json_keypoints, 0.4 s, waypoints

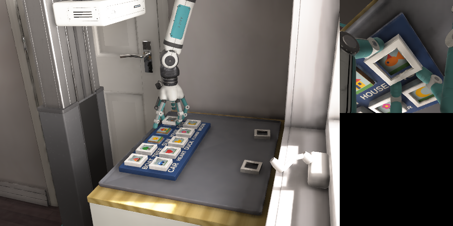R 291 119 49, 0 0 -100, 100 -1 0, 62, tips 0 -40 147, 103 -33 138, 23 31 147, -23 31 147, -101 -33 139. Camera 790 -1118 612, -35 86 -37, 93 36 -6
{"arm": {"points": [291.3, 118.7, 169.1, 250.0, 118.8, 49.2, 332.0, 118.2, 49.0], "thumb": [0.0, -40.0, 146.9], "index": [103.2, -33.4, 137.7], "middle": [22.9, 30.9, 146.7], "ring": [-23.1, 30.9, 146.7], "little": [-100.5, -32.7, 138.8]}}

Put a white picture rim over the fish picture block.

{"arm": {"points": [291.6, 118.6, 161.7, 257.7, 118.7, 41.7, 325.0, 118.2, 41.6], "thumb": [0.0, -37.0, 145.9], "index": [109.3, -35.2, 133.0], "middle": [22.0, 28.4, 145.8], "ring": [-22.5, 28.0, 145.8], "little": [-105.5, -34.2, 134.8]}}
